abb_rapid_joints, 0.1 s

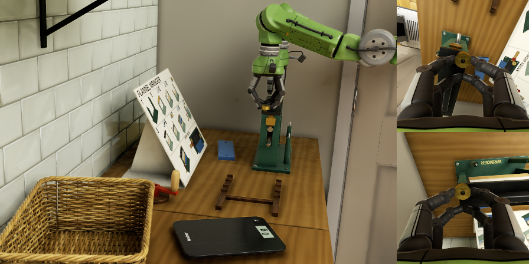R joints -8 33 35 48 114 155 34, 633 -122 1101, 0 0 -100, 4 100 0, 21, tips 19 -18 146, 18 19 146, -18 5 141, -18 -5 141. L joints -11 38 42 27 129 136 -29, 656 91 1101, 0 0 -100, 98 19 0, 21, tips 19 18 146, 18 -19 146, -18 -5 141, -18 5 141. Torso joints 842. Base. Camera 581 1712 1442, 16 -95 -26, -98 -18 5
T_ROB_R: MoveAbsJ [-7.8,32.6,34.9,48.4,114.3,154.7,34.2], vmax, fine, tool0;
T_ROB_R: g_MoveTo 21.4;
T_ROB_R: Set_thumb [18.6,-18.3,145.5];
T_ROB_R: Set_index [18.4,19.0,145.6];
T_ROB_R: Set_middle [-18.4,4.7,141.1];
T_ROB_R: Set_ring [-18.4,-5.2,141.1];
T_ROB_L: MoveAbsJ [-10.6,38.0,41.7,27.3,129.1,135.6,-29.2], vmax, fine, tool0;
T_ROB_L: g_MoveTo 20.9;
T_ROB_L: Set_thumb [18.6,18.4,145.6];
T_ROB_L: Set_index [18.4,-18.6,146.0];
T_ROB_L: Set_middle [-18.4,-5.1,140.7];
T_ROB_L: Set_ring [-18.4,4.9,140.9];
Set_torso [841.8];
Set_base [0.0,0.0,0.0];

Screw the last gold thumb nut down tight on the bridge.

T_ROB_R: MoveAbsJ [-7.0,33.1,31.1,53.4,109.6,159.9,56.7], vmax, fine, tool0;
T_ROB_R: g_MoveTo 6.7;
T_ROB_R: Set_thumb [18.7,8.6,132.1];
T_ROB_R: Set_index [18.4,-19.1,124.5];
T_ROB_R: Set_middle [-18.4,-17.7,127.5];
T_ROB_R: Set_ring [-18.4,16.6,127.8];
T_ROB_L: MoveAbsJ [-10.8,33.9,49.9,22.2,130.4,133.7,-56.0], vmax, fine, tool0;
T_ROB_L: g_MoveTo 5.9;
T_ROB_L: Set_thumb [18.5,-8.8,132.3];
T_ROB_L: Set_index [18.4,19.6,124.3];
T_ROB_L: Set_middle [-18.4,15.9,127.6];
T_ROB_L: Set_ring [-18.4,-16.2,127.7];
Set_torso [842.9];
Set_base [-0.2,0.0,0.0];
